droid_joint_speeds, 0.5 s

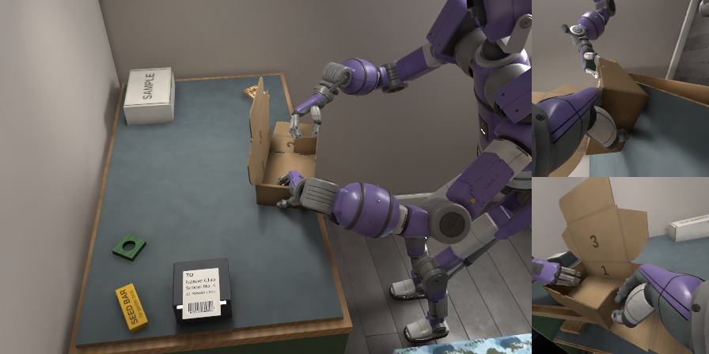R joints 45 37 -19 115 54 -58 51, 523 -95 928, 4 74 -67, 100 -5 0, 15, tips 15 31 124, 21 60 125, 4 62 125, -13 63 121. L joints 73 26 -26 72 83 -75 -106, 632 122 901, 57 -25 -79, 33 94 -6, 3, tips 16 -35 123, 21 -53 125, 7 -53 126, -12 -54 122. Torso joints 417. Base. Camera 772 963 1796, -9 -72 -69, -99 12 0

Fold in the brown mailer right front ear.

[0.39, -0.24, -0.27, -0.42, 0.31, -0.07, -0.44, 0.82, 0.000, 0.000, 0.000, 0.000, 0.000, 0.000, 0.000, 0.000, 0.000, 0.000, 0.000, 0.000, 0.00, 0.00, 0.00, 0.00, 0.00, 0.00, 0.00, 1.00, 0.000, 0.000, 0.000, 0.000, 0.000, 0.000, 0.000, 0.000, 0.000, 0.000, 0.000, 0.000, 0.000, 0.000, 0.000, 0.000]
